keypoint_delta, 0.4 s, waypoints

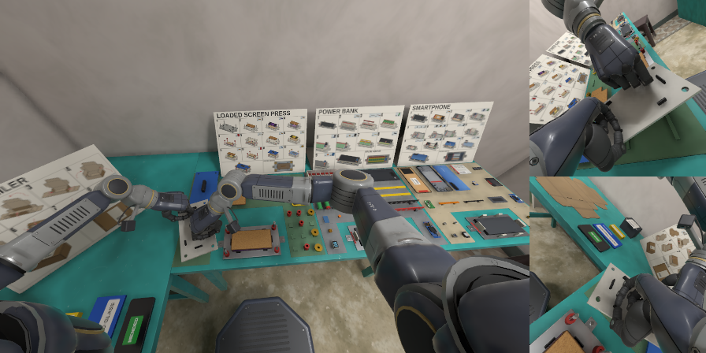R -187 582 240, 0 100 0, -94 -1 -35, 0, tips 18 39 105, 21 53 108, 7 45 63, -10 43 56, -22 41 51. L -289 584 303, 0 100 0, -94 0 -35, 0, tips 18 -37 106, 19 -52 107, 7 -45 62, -10 -43 56, -22 -42 51. Base. Camera 667, 0 76 65, 100 0 0

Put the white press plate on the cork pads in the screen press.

R565500518497499511501499489t500505497i500493496m500500500r500500500l501499501 L547500465501499489497499511t500494497i501507496m500501501r500500500l500500500 B500500500
